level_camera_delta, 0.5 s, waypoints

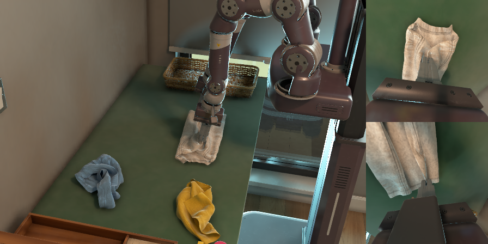R 89 917 1589, -27 96 6, -95 -28 16, 2. L 91 902 1351, -16 99 4, -98 -16 14, 3. Base. Camera 1744, 1 53 85, 100 -2 0

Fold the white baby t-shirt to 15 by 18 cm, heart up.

R518514497498500493501 L515517497500501502501 B500500500
